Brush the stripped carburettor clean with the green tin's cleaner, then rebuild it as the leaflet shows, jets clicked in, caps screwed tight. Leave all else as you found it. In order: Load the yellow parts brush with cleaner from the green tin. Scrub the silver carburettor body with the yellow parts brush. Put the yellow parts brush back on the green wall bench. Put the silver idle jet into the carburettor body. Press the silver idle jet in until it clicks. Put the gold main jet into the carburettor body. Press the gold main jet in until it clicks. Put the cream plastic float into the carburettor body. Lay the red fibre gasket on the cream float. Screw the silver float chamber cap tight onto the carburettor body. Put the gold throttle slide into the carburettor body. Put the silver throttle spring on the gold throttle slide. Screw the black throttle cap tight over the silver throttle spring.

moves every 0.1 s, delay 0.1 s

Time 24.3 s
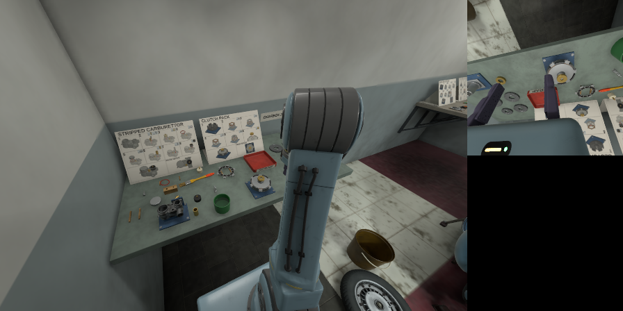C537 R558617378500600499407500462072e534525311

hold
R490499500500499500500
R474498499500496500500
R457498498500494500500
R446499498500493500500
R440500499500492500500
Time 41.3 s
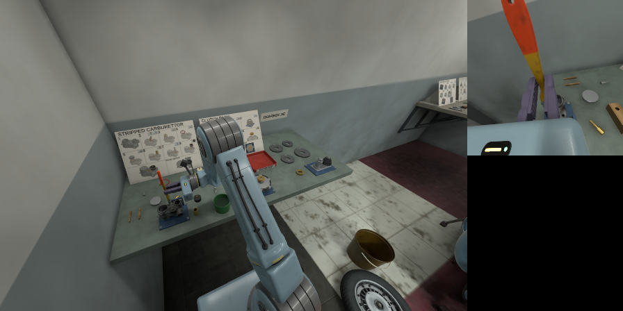C537 R434619356408500461461501592012e493549337

hold
hold
hold
R499500504
R492502521
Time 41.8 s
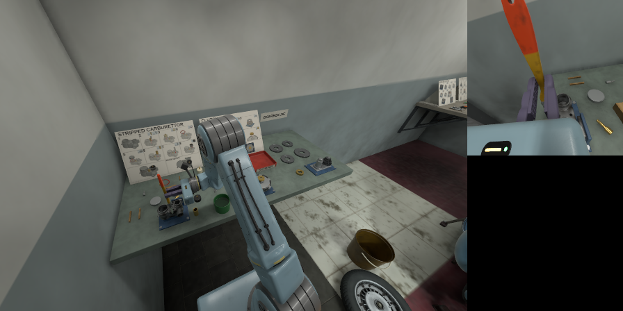C537 R435620354408500461461501592012e494548336

R486504533
R489503525
R498500505
R509500480
R515501465
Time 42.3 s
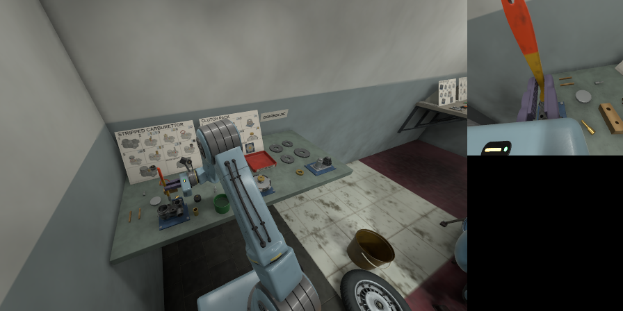C537 R433621360408500461461501592012e493551339

R511499475
R501500497
R490502522
R485501535
R489500525
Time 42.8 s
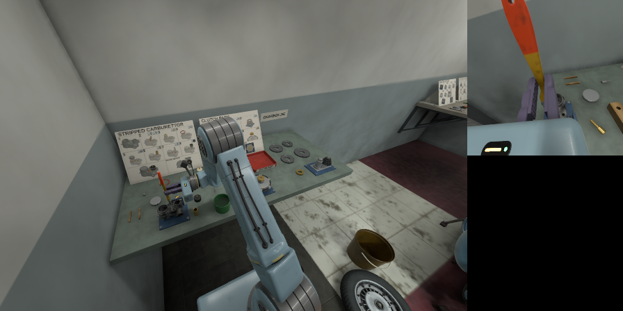C537 R432621360408500460460500592012e494550339

R498500504
R510500479
R516501465
R511500475
R501500496
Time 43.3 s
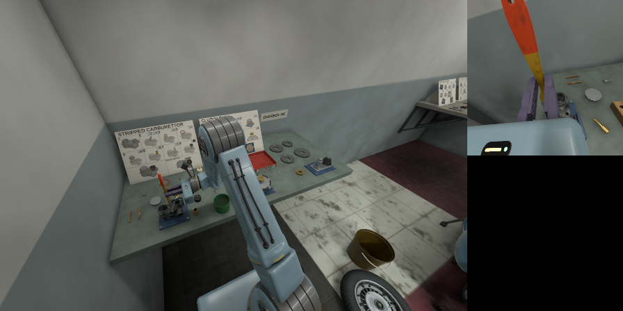C537 R435621354408500461461500592012e495548338

R490500522
R485501536
R489501526
R499500503
R509500478
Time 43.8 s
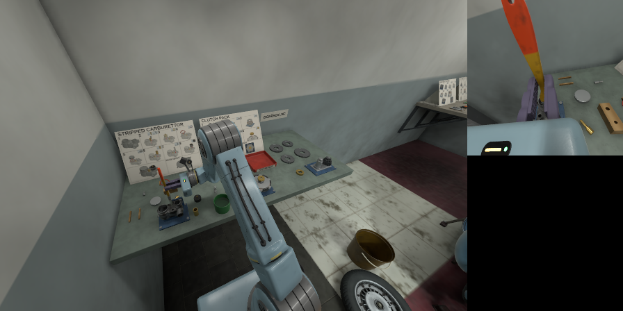C537 R431621364408500460460501592012e493553341

R515501465
R511500474
R502500496
R490500522
R485500536
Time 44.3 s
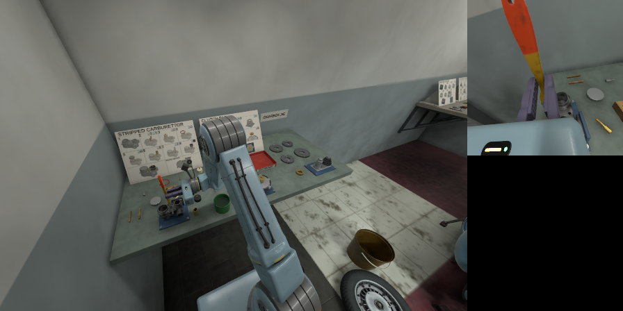C537 R433621358408500461461501592012e494550340

R490501525
R499501504
R509500478
R515500464
R511500474
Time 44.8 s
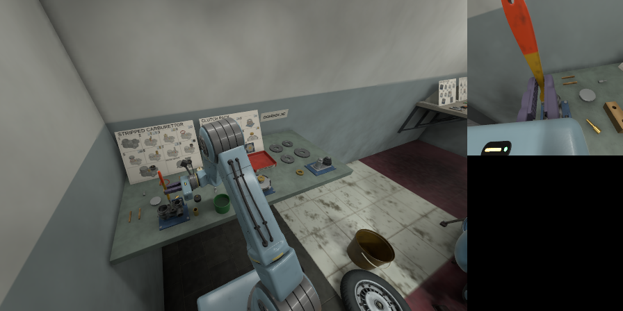C537 R433622358408500461461500592012e494551340

R502500496
R490501522
R484501536
R489501526
R499501503
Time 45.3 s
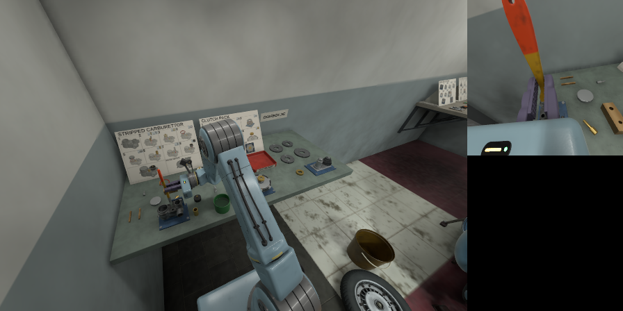C537 R431622364408500460460501592012e494553342

R510501478
R515501464
R512501473
R502501495
R491500521
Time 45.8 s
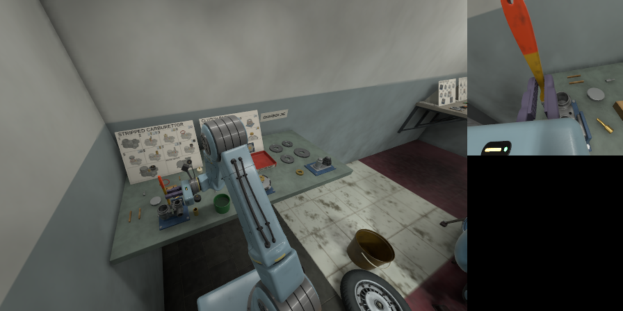C537 R435622354408500461461500592012e496549339

R485500535
R490501525
R499501504
R509501478
R515501464
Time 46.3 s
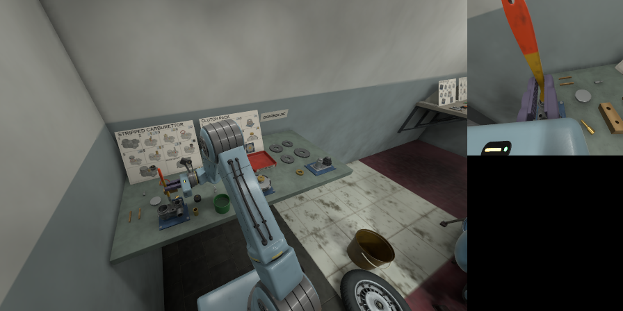C537 R431622363408500461461500592011e494553342

R512501473
R503500495
R491500521
R485500535
R489501525
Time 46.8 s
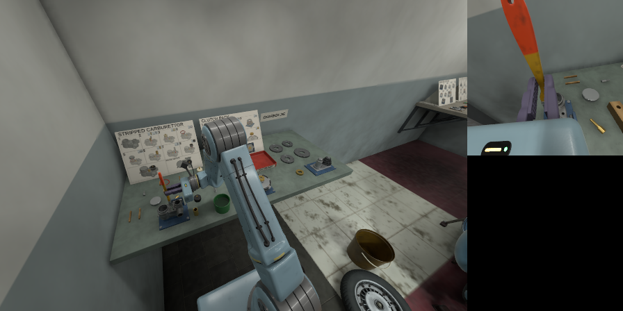C537 R432622360408500460460501592011e496550340

R498501503
R509501478
R516501464
R512501473
R502500494
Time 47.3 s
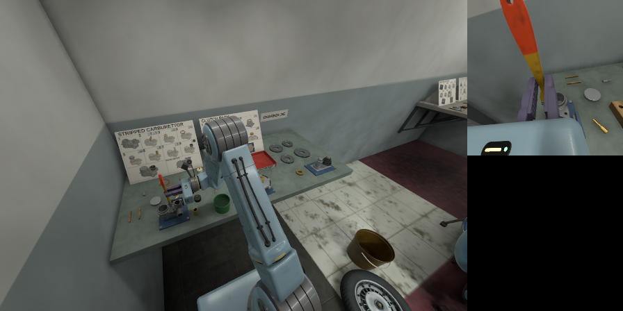C537 R435622355408500461461500592012e496550340

R490500520
R485500535
R489501525
R499501503
R510501478
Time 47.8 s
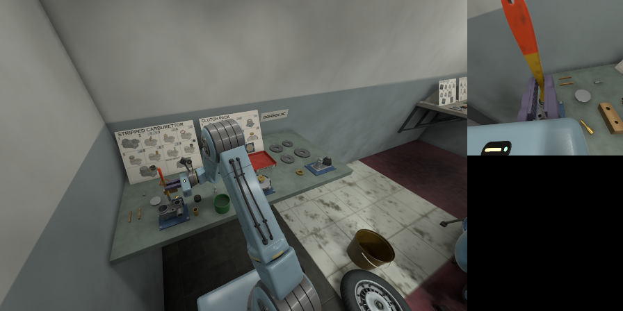C537 R431622364408500460460501592011e495553343

R515501464
R512501472
R503500494
R491500521
R485500535
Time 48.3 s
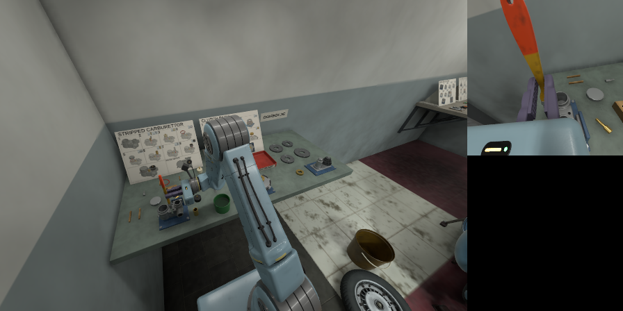C537 R434622356408500461461501592011e497549340

R489501525
R499501503
R510501477
R516501464
R512501472
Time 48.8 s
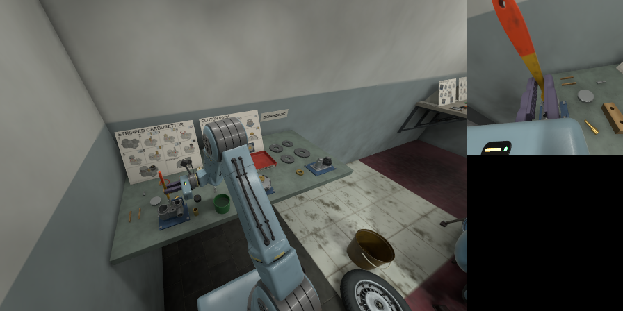C537 R433622358408499461461499592012e496551342

R502502493
R492502518
R486501532
R489501525
R499501503
